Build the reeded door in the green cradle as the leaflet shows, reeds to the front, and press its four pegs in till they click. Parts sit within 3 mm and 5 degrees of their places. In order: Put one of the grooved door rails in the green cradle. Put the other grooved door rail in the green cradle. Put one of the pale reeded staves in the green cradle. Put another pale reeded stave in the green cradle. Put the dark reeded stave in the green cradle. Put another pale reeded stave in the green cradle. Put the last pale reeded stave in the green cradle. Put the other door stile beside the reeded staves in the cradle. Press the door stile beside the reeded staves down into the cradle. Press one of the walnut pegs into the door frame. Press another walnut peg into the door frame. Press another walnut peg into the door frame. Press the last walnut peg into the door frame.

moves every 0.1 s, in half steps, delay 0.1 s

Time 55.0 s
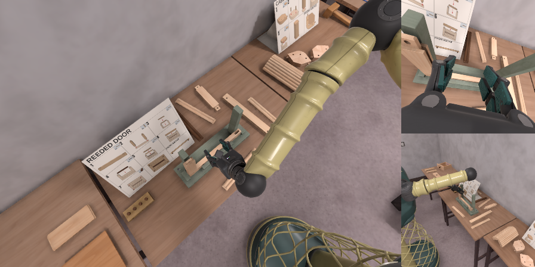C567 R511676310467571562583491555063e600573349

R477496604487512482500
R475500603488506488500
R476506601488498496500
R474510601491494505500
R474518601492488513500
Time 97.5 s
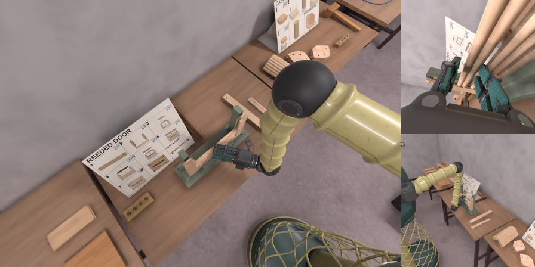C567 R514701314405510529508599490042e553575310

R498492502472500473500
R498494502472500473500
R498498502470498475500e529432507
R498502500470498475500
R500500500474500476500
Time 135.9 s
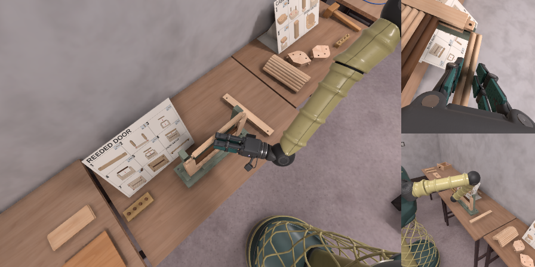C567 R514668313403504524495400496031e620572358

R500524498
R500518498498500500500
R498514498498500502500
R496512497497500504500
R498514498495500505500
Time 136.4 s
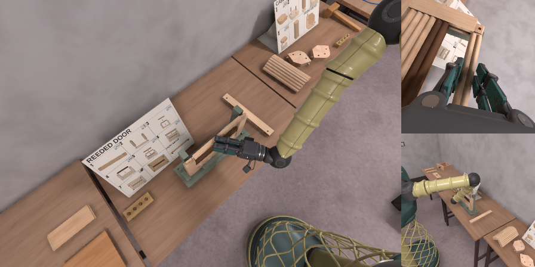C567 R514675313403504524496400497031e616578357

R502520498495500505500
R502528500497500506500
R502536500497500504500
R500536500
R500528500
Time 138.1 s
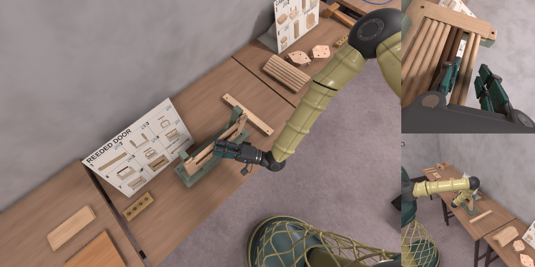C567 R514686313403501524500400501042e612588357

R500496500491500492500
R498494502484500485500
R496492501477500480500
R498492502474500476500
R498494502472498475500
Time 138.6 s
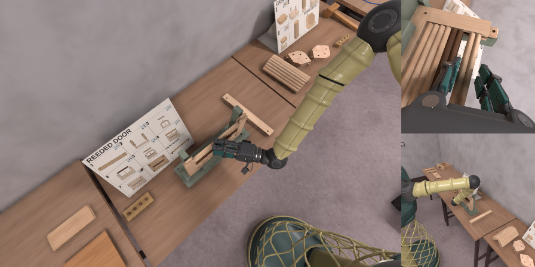C567 R513685313404516523488402516042e617580358

R495496503470500475500
R496498501470500473500
R496500501472498473500
R500500500474498476500
R507494493477500478500
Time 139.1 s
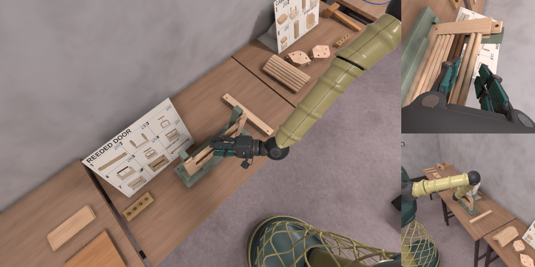C567 R512685314411543514465415541042e624567358

R513486482480500483500
R521474473490496486500
R525464468500492490500
R519464473517480497500
R509472479532468501500
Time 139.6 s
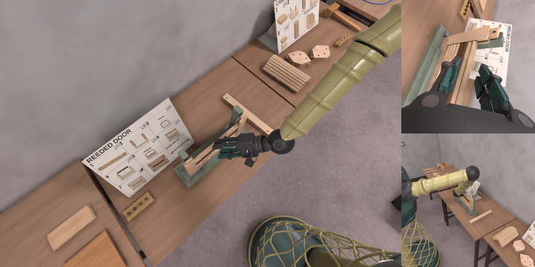C567 R518678309417555505453425546042e628555355

R500480490546458503500e479456478
R495484495554454507500e473458477
R493486495555452509500
R493486495555454509500
R492484497557454509500
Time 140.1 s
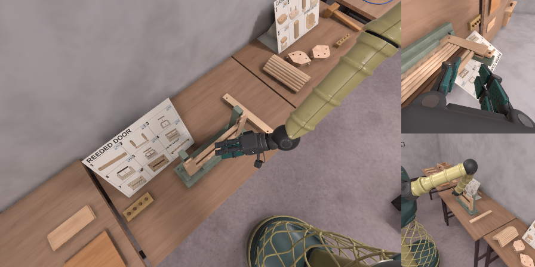C567 R517674306414550495450414487042e622545350

R492486497559456511500
R492486497559456513500
R492484497559456513500
R492484499559458513500
R492486499558460515500
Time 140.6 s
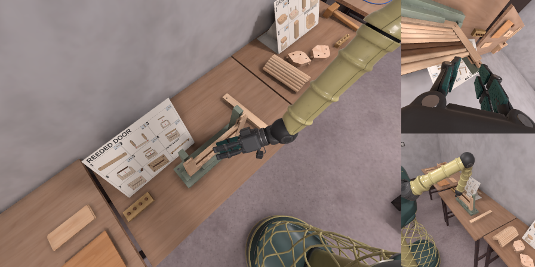C567 R516669306413546484479435427042e613535342

R490486496560460516500
R490486496560460516500
R492486499560460518500
R492486499560460520500
R492486499560460520500
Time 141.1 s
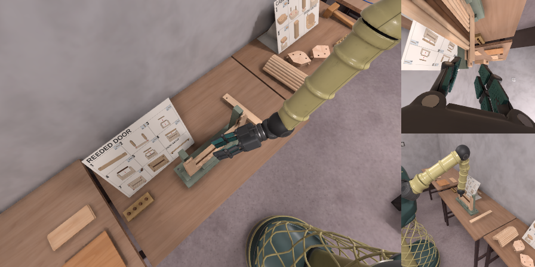C567 R513666306413544476516479403042e603527333

R492488499560462520500
R490486498560462520500
R490486498560462520500
R492486499559460522500
R492488499559460522500
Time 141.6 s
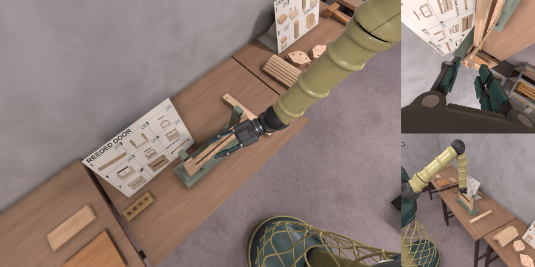C567 R511662306416543467551543426042e590520319

R490486500559460524500
R490486500559462524500
R492486499557462523500
R492486499557460523500
R492486501557458523500
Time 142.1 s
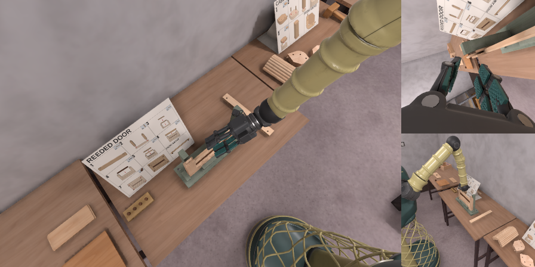C567 R509659306420545461556580477042e583517310

R492488501557458525500
R492488499557458525500
R492488499557458525500
R492486501555458525500
R490486498552456527500
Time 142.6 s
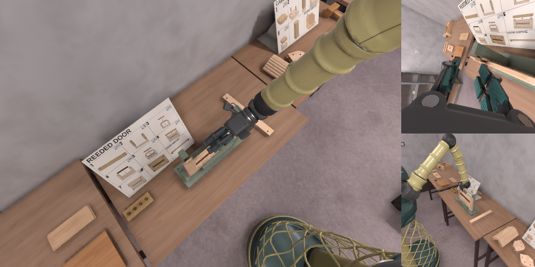C567 R507655306426550455528584547042e575513298

R492486501552456527500
R492488501552454527500
R492488499550454526500
R490486498549454524500
R492486501549452526500e494490477
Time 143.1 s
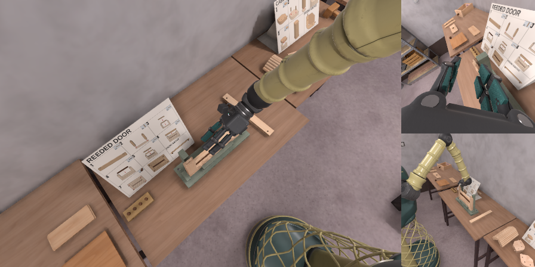C567 R504652306433555450485555582042e572511291

R492488501549450526500e495490479
R494488501545452525500
R494488501539454522500
R494490499530466517500
R496494499518478511500
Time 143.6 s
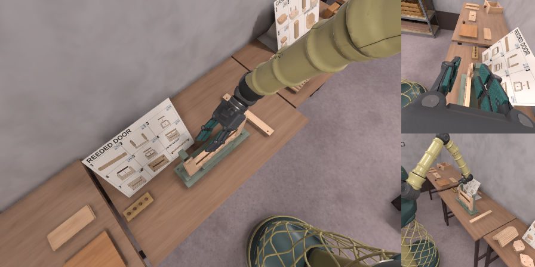C567 R502648306443563447436507576042e570509284

R498498500509488506500
R500500500
hold
hold
hold
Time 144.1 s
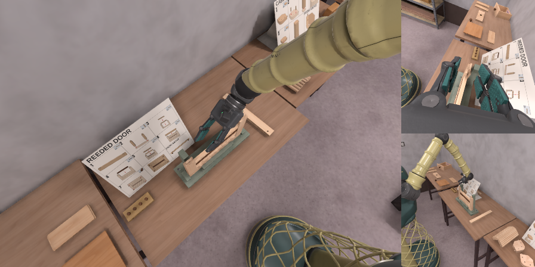C567 R502648306445564447430500572042e570509284

B505500500
B515500500
B525500500
B534500500
B542500500
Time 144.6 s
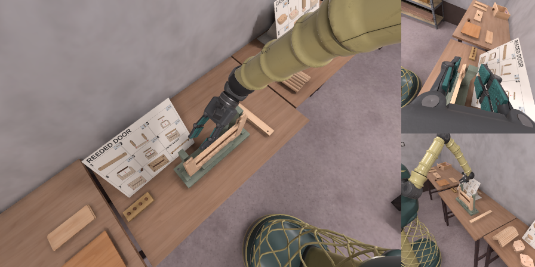C567 R495648310445564447430500572042e564508287

B548500500
B554500500
B559500500
B560500501
B560500501
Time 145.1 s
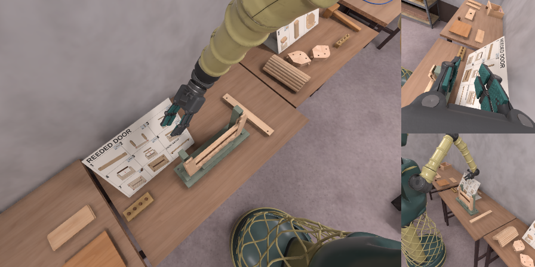C567 R469648322445564447430500572042e540509298

B557500500
B553500500
B548500501
B541500501
B531500500
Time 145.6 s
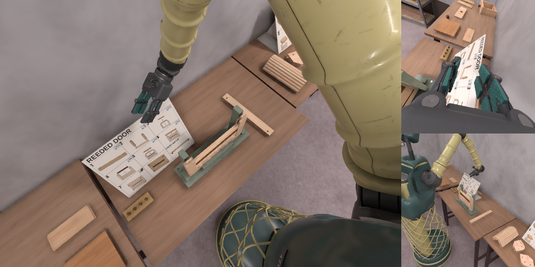C567 R440648335446564446430500571042e509509313

B521500500
B511500500
hold
hold
hold
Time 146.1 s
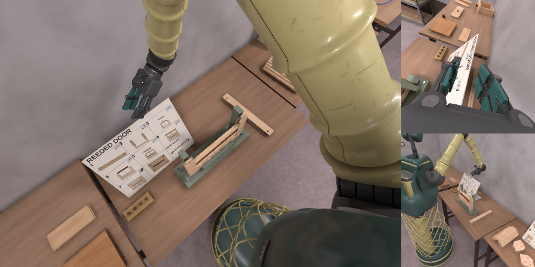C567 R436648338445564446430500571042e504509315

hold
hold
hold
hold
hold
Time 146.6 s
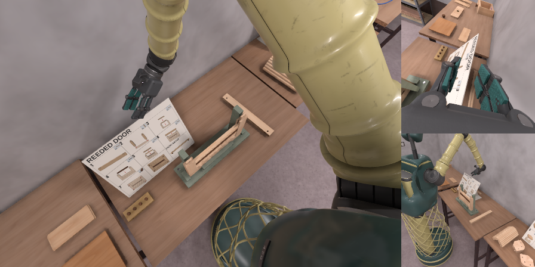C567 R436648338445564446430500571042e504509315

hold
hold
hold
R498498514
R495500532502502500508
R487504555502504502500
